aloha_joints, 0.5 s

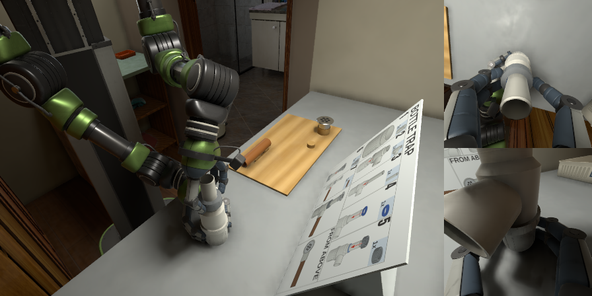R joints -51 17 28 -153 -35 -97, 527 108 25, 95 -10 -30, -10 -99 -1, 49, tips 0 -34 145, 12 32 146, -12 33 146. L joints -7 6 94 32 -76 125, 533 106 139, -1 1 -100, 48 -88 -1, 46, tips 0 31 145, 12 -33 147, -12 -32 147. Torso joints 768. Base. Camera 890 -50 544, -70 40 -59, 55 83 -10
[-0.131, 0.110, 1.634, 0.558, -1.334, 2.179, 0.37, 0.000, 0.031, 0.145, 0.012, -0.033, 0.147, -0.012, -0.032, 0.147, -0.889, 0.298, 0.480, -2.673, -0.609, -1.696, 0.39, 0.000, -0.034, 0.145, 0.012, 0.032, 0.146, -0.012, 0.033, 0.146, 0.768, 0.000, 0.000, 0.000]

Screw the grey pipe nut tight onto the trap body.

[-0.104, 0.257, 1.442, 0.698, -1.817, 1.475, 0.23, 0.000, 0.028, 0.145, 0.012, -0.029, 0.147, -0.012, -0.029, 0.146, -0.890, 0.295, 0.485, -2.670, -0.606, -1.701, 0.28, 0.000, -0.001, 0.134, 0.012, 0.005, 0.137, -0.012, 0.007, 0.139, 0.768, 0.000, 0.000, 0.000]
